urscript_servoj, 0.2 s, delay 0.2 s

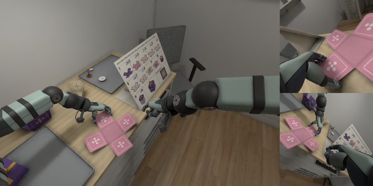R joints 130 25 59 121 37 5 -39, 447 -10 153, 1 0 -100, 70 71 0, 0, tips 28 66 79, 24 93 102, 5 34 54, -8 31 49. L joints 78 63 94 95 50 -10 -103, 502 255 16, -9 -8 -99, -68 74 1, 74, tips 16 3 105, 19 -87 105, 2 -81 105, -11 -82 104. Torso joints 737. Base. Camera 135 11 611, 69 8 -72, 12 -99 0
servoj([2.2662, 0.4385, 1.0268, 2.1108, 0.6436, 0.0808, -0.6789]) # right
rq_move(255) # right
set_thumb([0.028, 0.066, 0.079]) # right
set_index([0.024, 0.093, 0.102]) # right
set_middle([0.005, 0.034, 0.054]) # right
set_ring([-0.008, 0.031, 0.049]) # right
servoj([1.3594, 1.1072, 1.6481, 1.6570, 0.8775, -0.1751, -1.7955]) # left
rq_move(19) # left
set_thumb([0.016, 0.003, 0.105]) # left
set_index([0.019, -0.087, 0.105]) # left
set_middle([0.002, -0.081, 0.105]) # left
set_ring([-0.011, -0.082, 0.104]) # left
set_torso([0.737])
set_base([0.000, 0.000, 0.0000])

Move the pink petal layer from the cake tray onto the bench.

servoj([2.2445, 0.4433, 1.0228, 2.0926, 0.6245, 0.0720, -0.6964]) # right
set_thumb([0.027, 0.065, 0.079]) # right
set_index([0.024, 0.092, 0.102]) # right
set_middle([0.005, 0.033, 0.054]) # right
set_ring([-0.008, 0.032, 0.050]) # right
servoj([1.3556, 1.1050, 1.6457, 1.6543, 0.8718, -0.1724, -1.7972]) # left
rq_move(66) # left
set_thumb([0.015, -0.005, 0.106]) # left
set_index([0.019, -0.083, 0.106]) # left
set_middle([0.003, -0.079, 0.105]) # left
set_ring([-0.011, -0.081, 0.104]) # left
set_base([0.000, 0.000, 0.0002])
